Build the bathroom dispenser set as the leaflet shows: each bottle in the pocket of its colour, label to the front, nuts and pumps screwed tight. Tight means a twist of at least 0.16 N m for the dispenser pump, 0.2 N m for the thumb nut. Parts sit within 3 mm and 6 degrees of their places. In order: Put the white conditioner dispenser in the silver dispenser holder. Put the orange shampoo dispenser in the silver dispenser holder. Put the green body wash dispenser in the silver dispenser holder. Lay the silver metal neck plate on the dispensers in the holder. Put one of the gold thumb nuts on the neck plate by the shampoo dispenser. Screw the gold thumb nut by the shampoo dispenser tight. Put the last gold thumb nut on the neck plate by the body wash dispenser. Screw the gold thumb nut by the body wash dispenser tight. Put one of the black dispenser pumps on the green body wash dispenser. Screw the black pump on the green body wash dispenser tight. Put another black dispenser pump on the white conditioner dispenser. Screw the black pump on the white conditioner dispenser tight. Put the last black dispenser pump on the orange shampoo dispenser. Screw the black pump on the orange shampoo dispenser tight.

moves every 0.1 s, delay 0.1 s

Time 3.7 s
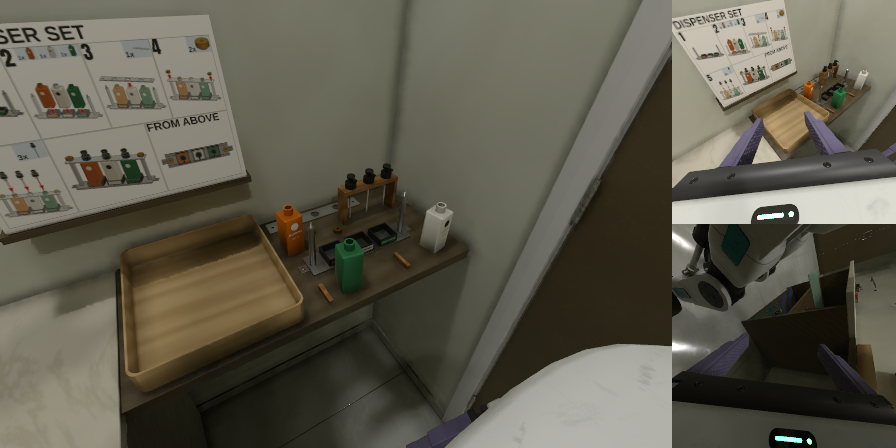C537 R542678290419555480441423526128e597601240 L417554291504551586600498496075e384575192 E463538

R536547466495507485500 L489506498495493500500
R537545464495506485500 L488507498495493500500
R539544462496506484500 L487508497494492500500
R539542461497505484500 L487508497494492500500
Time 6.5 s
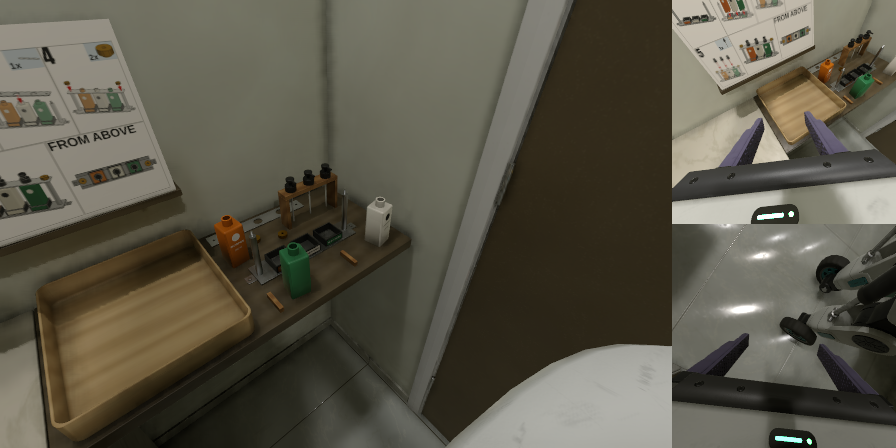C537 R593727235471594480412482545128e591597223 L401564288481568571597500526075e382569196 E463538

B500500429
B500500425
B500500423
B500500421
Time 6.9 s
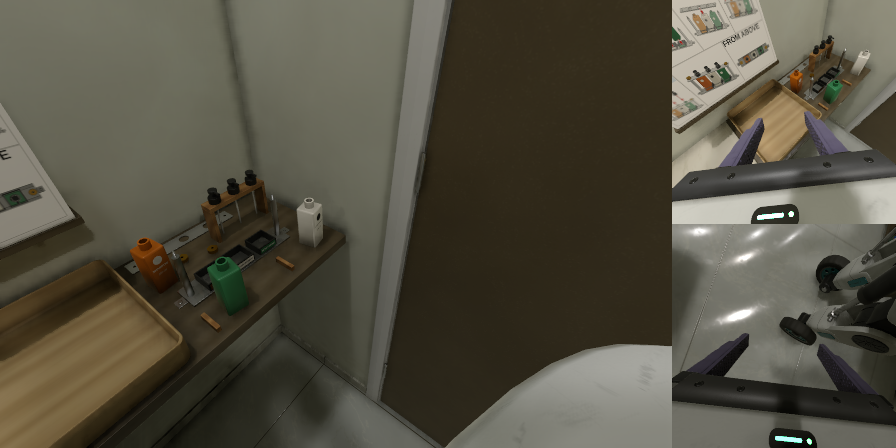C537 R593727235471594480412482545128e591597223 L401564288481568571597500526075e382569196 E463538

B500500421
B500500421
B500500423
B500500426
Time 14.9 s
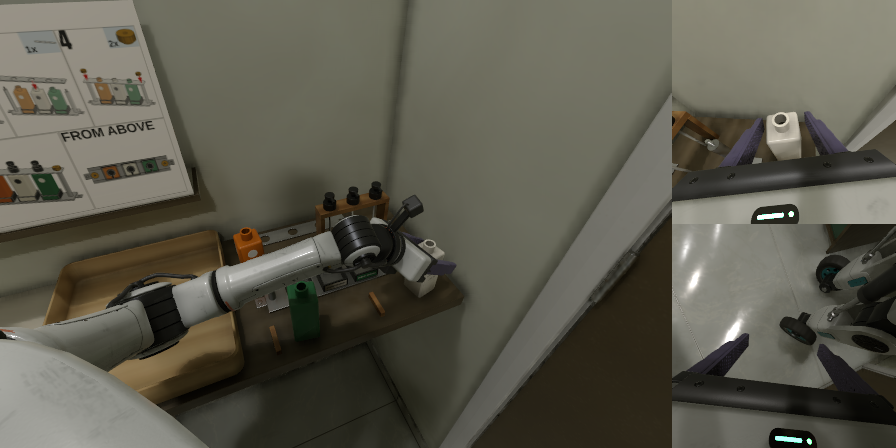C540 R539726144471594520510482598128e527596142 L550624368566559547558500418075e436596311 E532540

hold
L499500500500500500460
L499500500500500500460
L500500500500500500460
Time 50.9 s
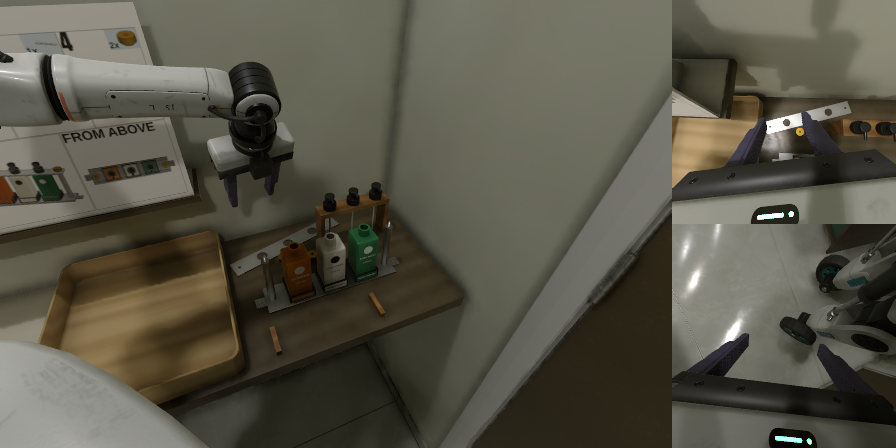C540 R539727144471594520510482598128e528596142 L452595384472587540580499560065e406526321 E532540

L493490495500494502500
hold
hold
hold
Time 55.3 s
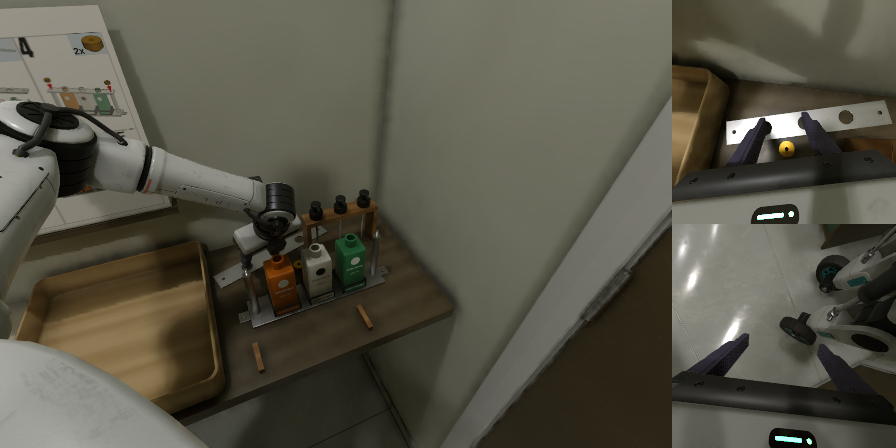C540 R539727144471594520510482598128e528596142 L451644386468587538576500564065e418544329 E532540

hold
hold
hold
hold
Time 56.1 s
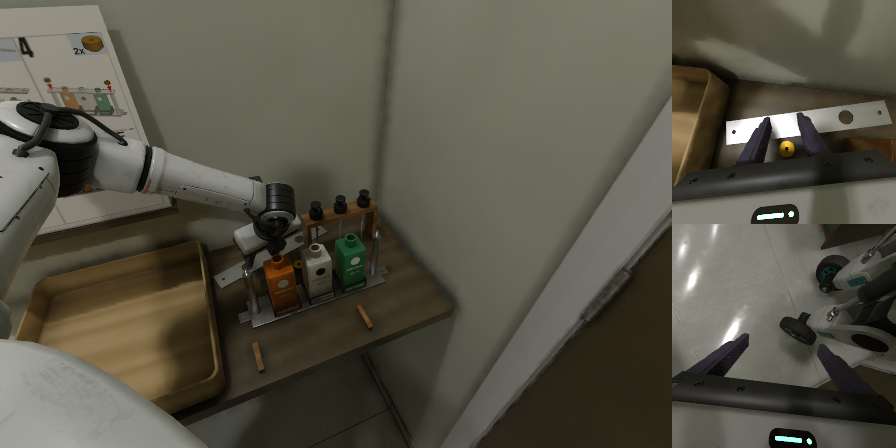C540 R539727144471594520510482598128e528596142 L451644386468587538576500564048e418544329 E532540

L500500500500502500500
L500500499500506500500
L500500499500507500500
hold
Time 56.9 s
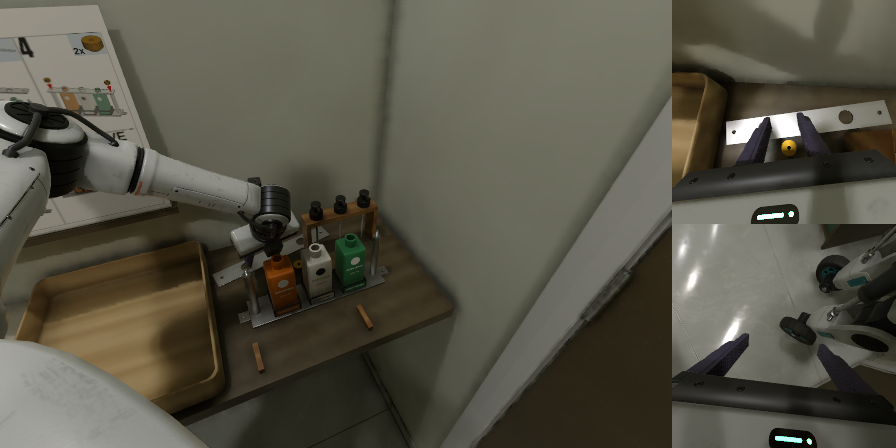C540 R539727144471594520510482598128e528596142 L451644386471587540581500559048e416543328 E532540

L500500500500500500514
hold
hold
hold
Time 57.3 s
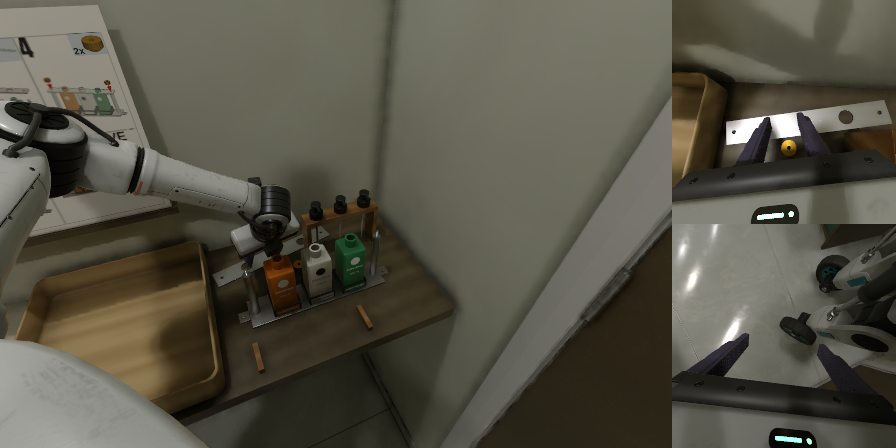C540 R539727144471594520510482598128e528596142 L451644386471587540581500559058e416543328 E532540

hold
hold
L501495500499503499500
L502486500498510498500
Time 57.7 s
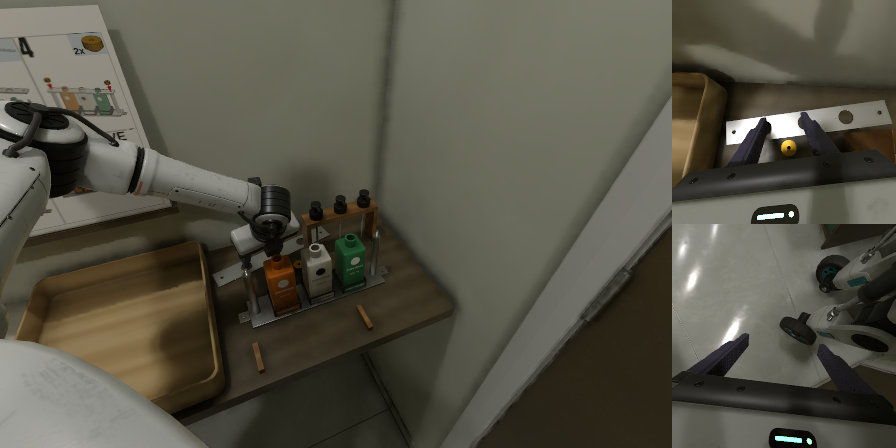C540 R539727144471594520510483598128e527596142 L451643386472587540582500557062e415543328 E532540

L503480501495518497500
L504479500491527497500
L505481500490532497500
L506484500490532497500
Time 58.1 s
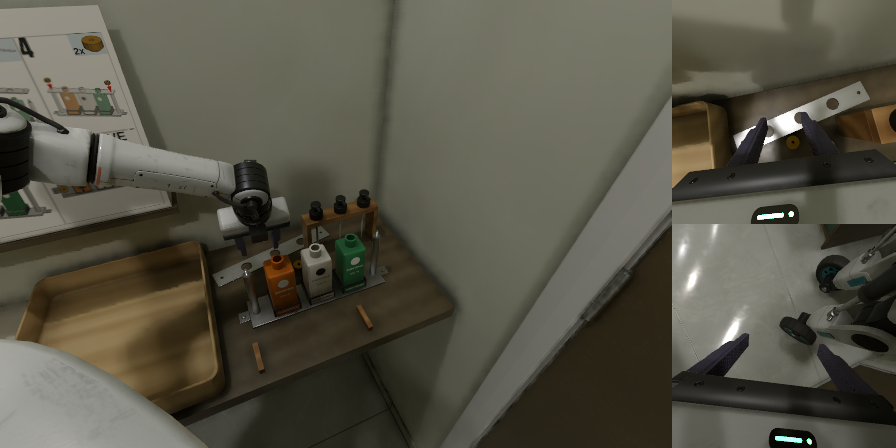C540 R539727144471594520510482598128e528596142 L453634386491592537597500523062e404539322 E532540

L507488501489532499500
L508491503489532501500e503493501
L509497504490532502500
L508504504490533503500
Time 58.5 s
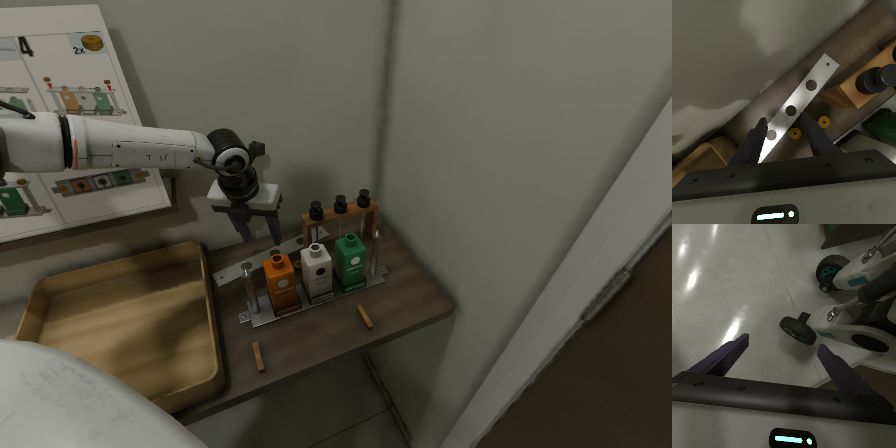C540 R539727144471594520510482598128e527596142 L456630387505597522597500475062e404537322 E532540

L507512504489535505500
L507517505490536507500
L506519504491533507500
L504518503494528506500
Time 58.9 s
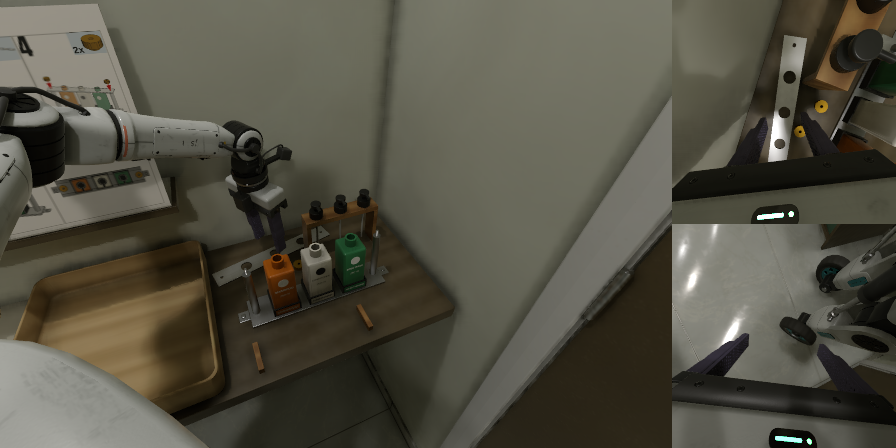C540 R539727144471594520510483598128e527596142 L459636389504600503571500430062e417541329 E532540

L502514502497519504500
hold
L500501501
L499500501500500500500
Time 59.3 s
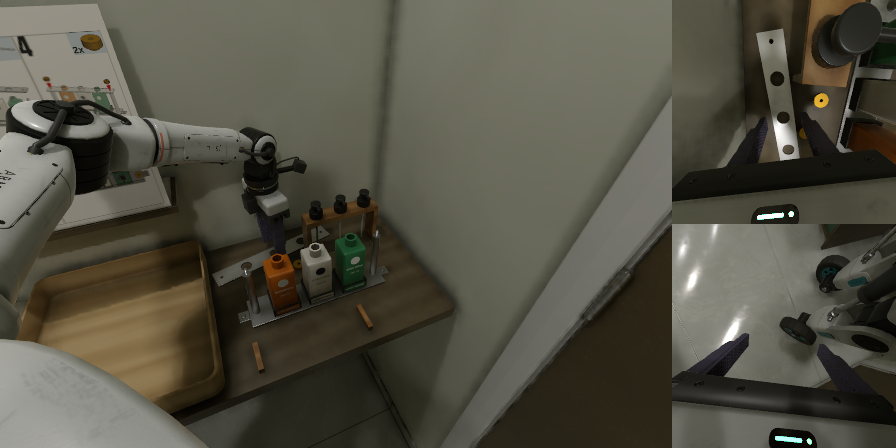C540 R539727144471594520510482598128e527596142 L460640389500600500559500419062e423544330 E532540

hold
L500500500
hold
hold
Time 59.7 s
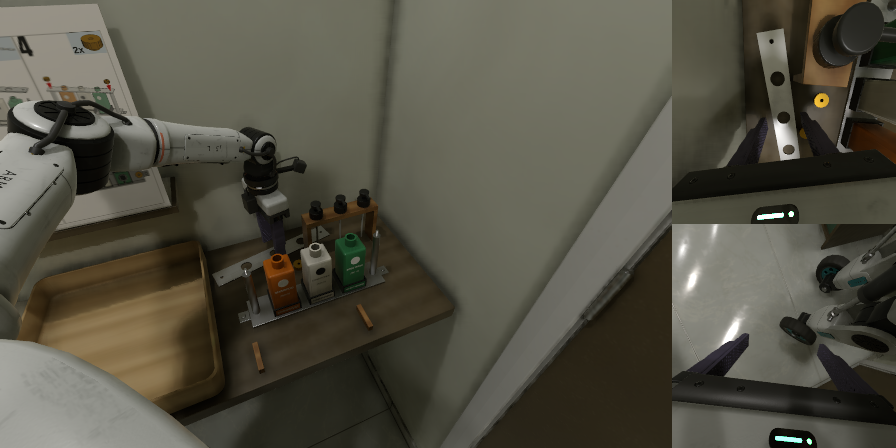C540 R539727144471594520510482598128e527596142 L460640389500600500559500419062e423544330 E532540

hold
L500506500500500500496
L500511500
L500511500
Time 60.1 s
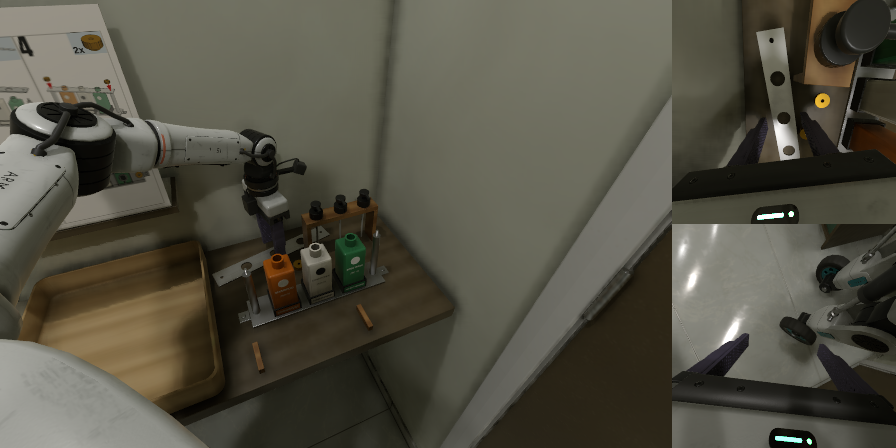C540 R539727144471594520510482598128e527596142 L460642389500600500559500419062e424545331 E532540

L500509500
L501505500
hold
L500500500
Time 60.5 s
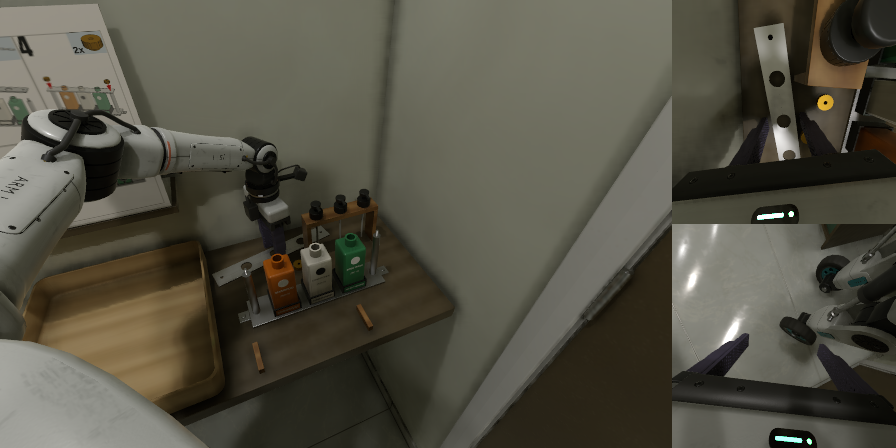C540 R539727144471594520510482598128e527596142 L460645389500600500559500419058e424546331 E532540

L499500500500500501500
hold
hold
hold
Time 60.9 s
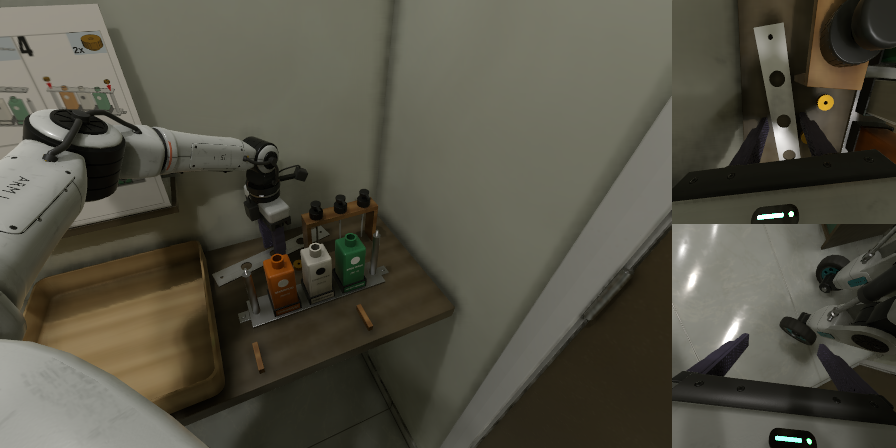C540 R539727144471594520510482598128e527596142 L460645389500600500559500419058e425546331 E532540

L500500500500500500460
L500500500500500500460
L500500500500500500460
hold
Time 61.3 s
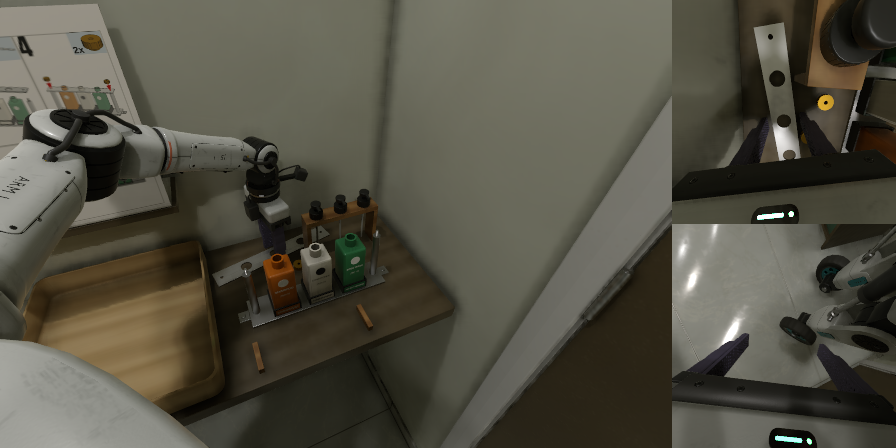C540 R539727144471594520510482598128e527596142 L460645389500600500559500419058e425546331 E532540

hold
L500500500500500500490
L500495500500500500490
L500485500500500500490
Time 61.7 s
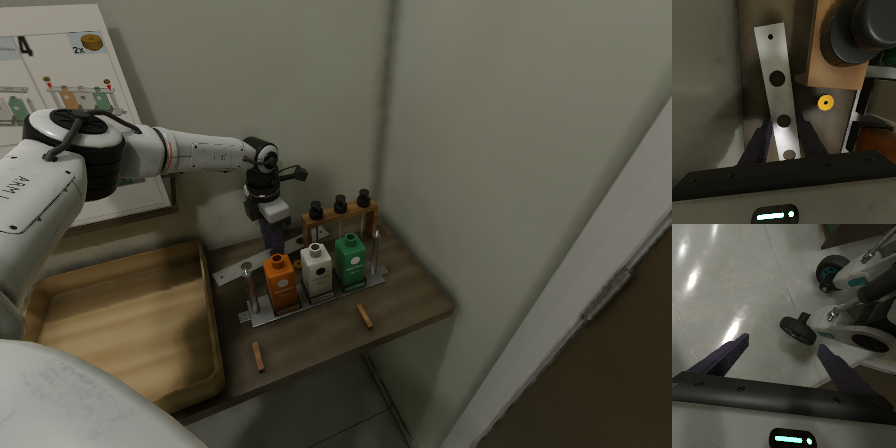C540 R539727144471594520510483598128e527596142 L460644389499600500558500419043e424546331 E532540

L501473500
L501464500
L500457500
L500451500e492476496
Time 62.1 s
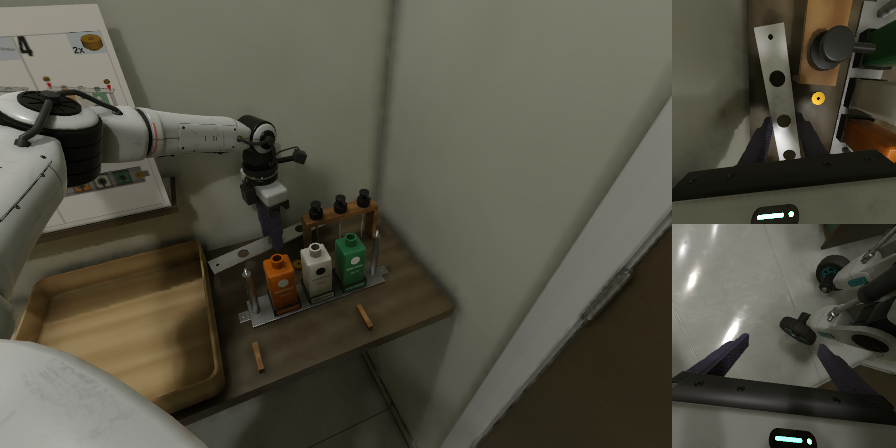C540 R539727144471594520510482598128e527596142 L460629389500600500559501419043e420539329 E532540

L500448500
L501447499
L505450495499502500500
L512453487499504500500
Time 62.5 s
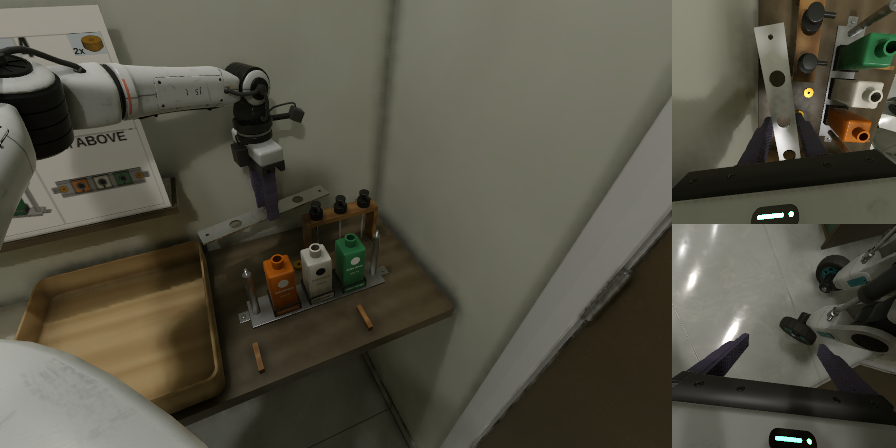C540 R539727144471594520510482598128e528596142 L461606389500600500558500418043e418530328 E532540

L520462478500506500500
L528476470500507500500
L534490465499507500500
L537500463499507500500e506494501
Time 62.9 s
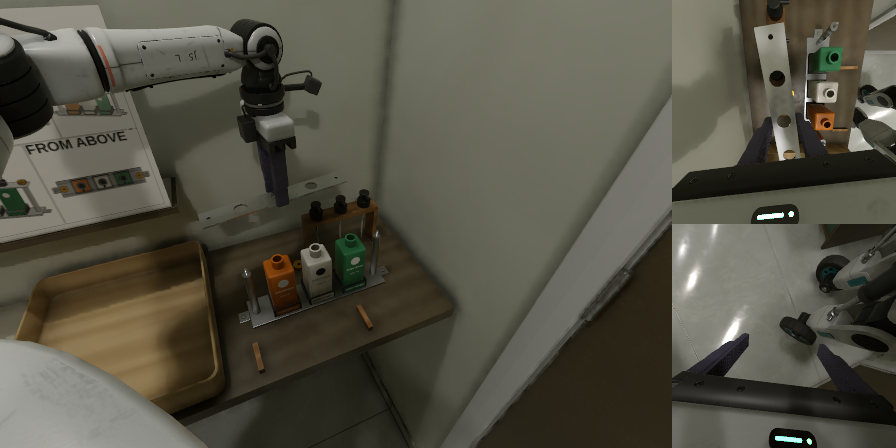C540 R539727144471594520510482598128e528596142 L473595376500600501549501413043e417525326 E532540

L535508463499507500500e508495502
L532515466499506500500e509499503
L525518474499505499500e510502504
L515518484
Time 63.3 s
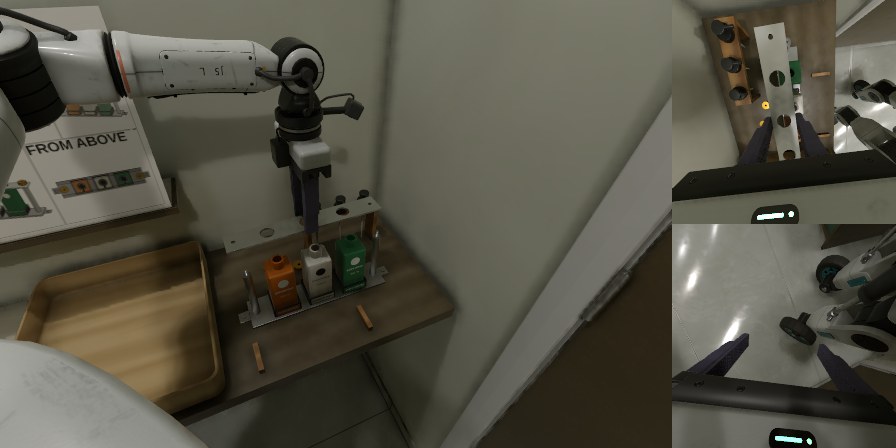C540 R539727144471594520510482598128e528596142 L486601362499600500541500409043e421524328 E532540

L507513492500501500500
hold
L500501500
hold
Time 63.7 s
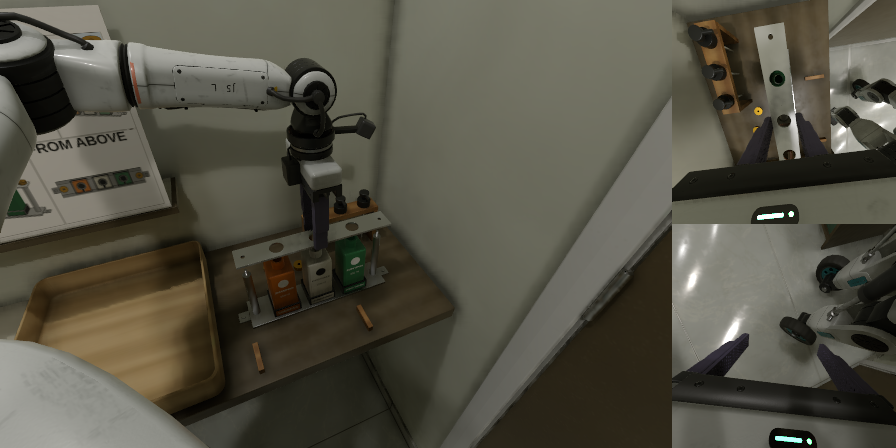C540 R539727144471594520510482598128e528596142 L488604360499600500540500408043e422525328 E532540

hold
L500499500
hold
hold
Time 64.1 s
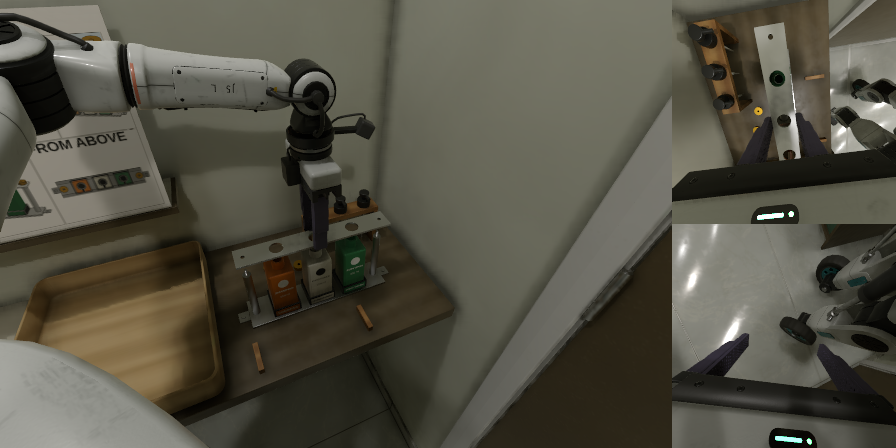C540 R539727144471594520510482598128e528596142 L488604360499600500540500408043e422525328 E532540

hold
L500502499505500501500
L500504499509500504500
L500506499511500505500
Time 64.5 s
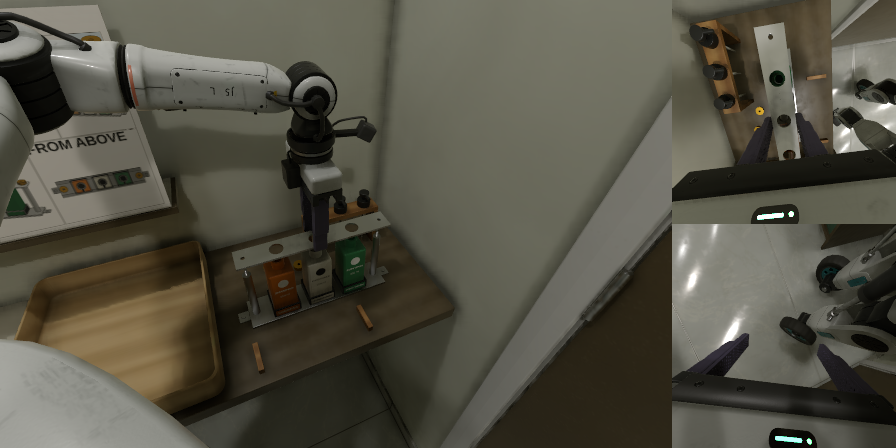C540 R539727144471594520510482598128e528596142 L488605360497600507540508409043e422525328 E532540

L501508499511500505500
L500510498508500503500
L500509499
L499507500
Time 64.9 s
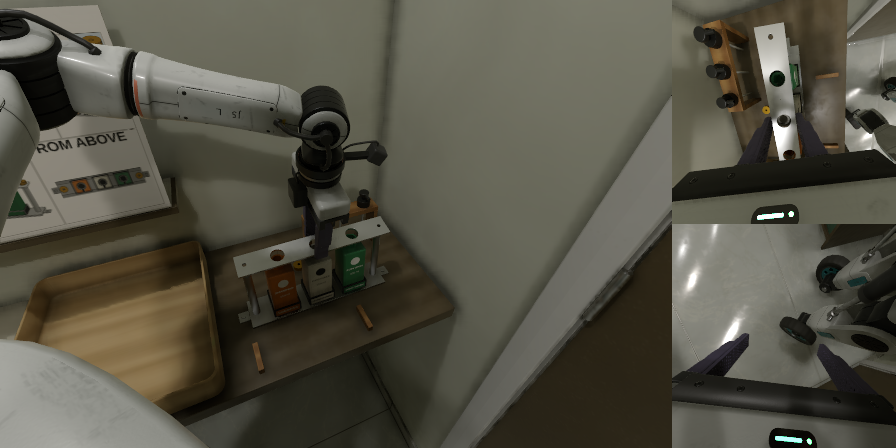C540 R539727144471594520510482598128e528596142 L488609359492598519539520410043e423524329 E532540

L500503501500500500500
L500501501
L499500501
L499500502
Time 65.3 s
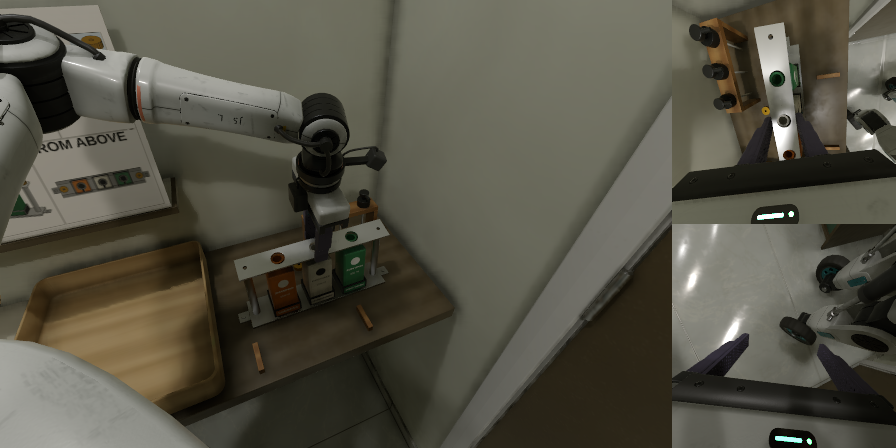C540 R539727144471594520510482598128e528596142 L488610360492598519539520410043e423525329 E532540

L499500502499500500500
L500500501495500498500
L500500500490500496500
L500501499488500495500
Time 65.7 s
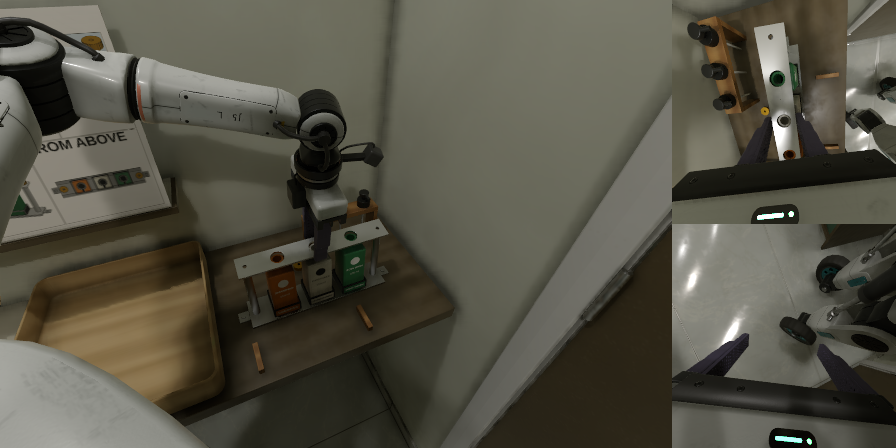C540 R539727144471594520510482598128e528596142 L488611360495599511540512409043e423526329 E532540

L500501499489500495500
L500500500493500496500
L500500500
hold
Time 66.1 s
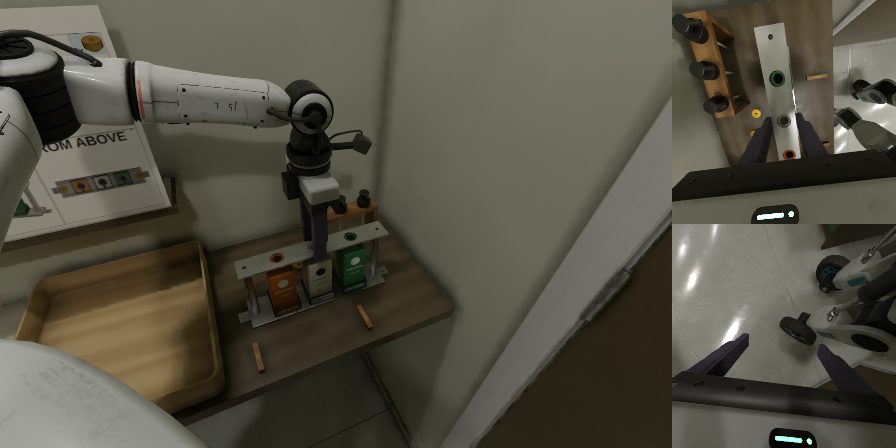C540 R539727144471594520510482598128e528596142 L488611360500600499540499408043e421528329 E532540

hold
hold
hold
hold
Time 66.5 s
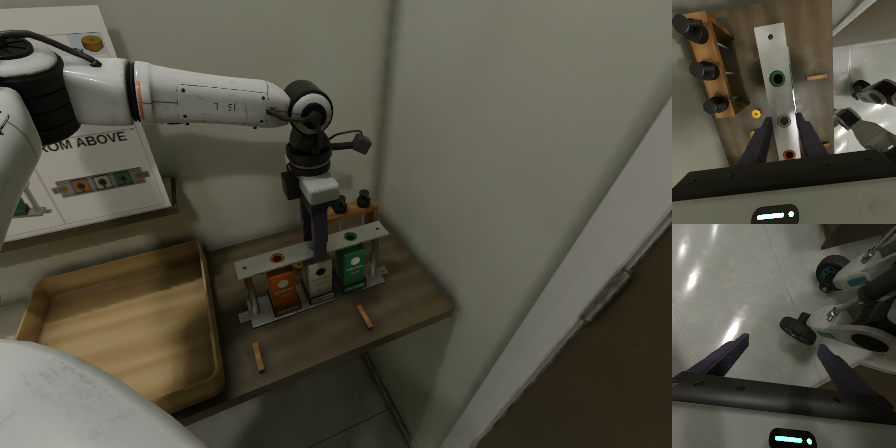C540 R539727144471594520510482598128e528596142 L488611360500600500540500408043e421528329 E532540

L500501500
L500503500
L500504500
L500503500
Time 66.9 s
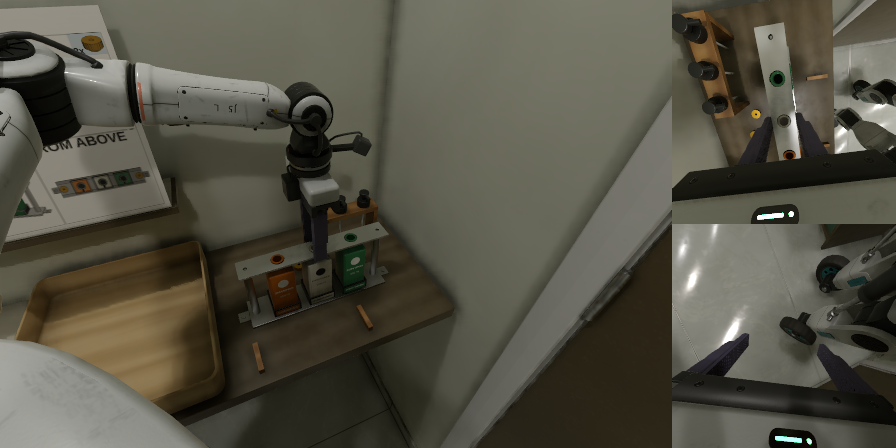C540 R539727144471594520510482598128e528596142 L488612360500600500540500408043e421529329 E532540

hold
hold
hold
hold
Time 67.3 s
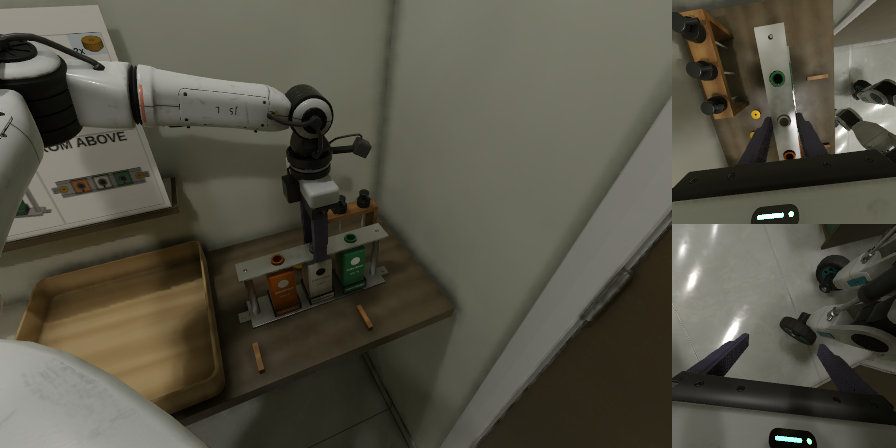C540 R539727144471594520510482598128e528596142 L488613360500600500540500408043e421529329 E532540

hold
L500502500
L500505500
L500505500
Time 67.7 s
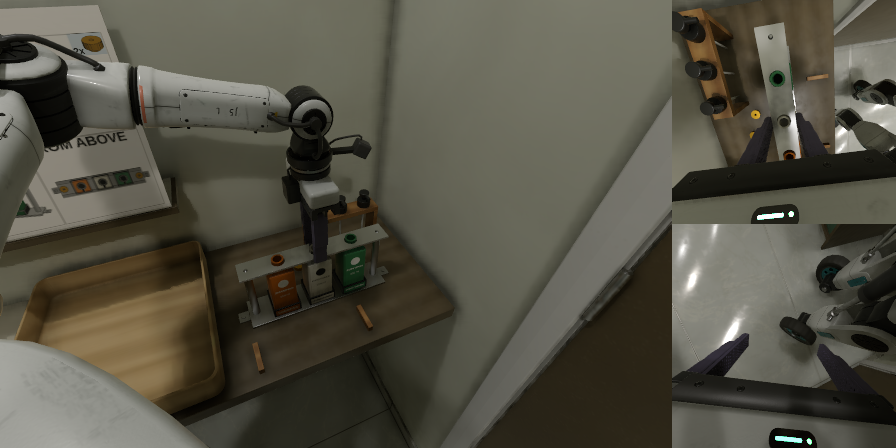C540 R539727144471594520510482598128e528596142 L488614360500600500540500408043e422529329 E532540

L500504500
hold
hold
hold
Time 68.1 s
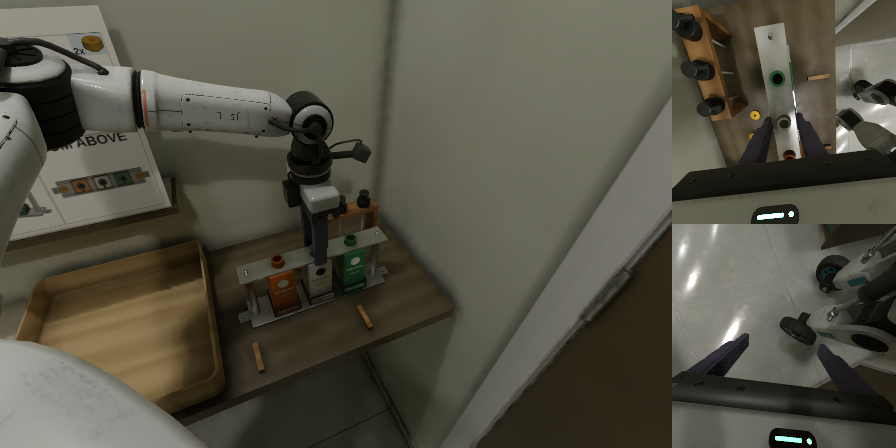C540 R539727144471594520510482598128e528596142 L488615360500600500540500408043e422530329 E532540

L500501500500500500511
hold
hold
hold
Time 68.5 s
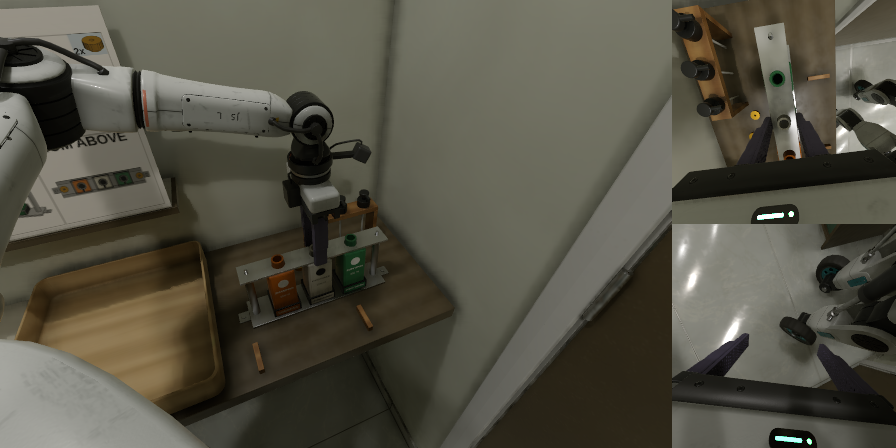C540 R539727144471594520510482598128e528596142 L488615360500600500540500408054e422530329 E532540

hold
hold
L500494500500499500500
L498483501500497500500
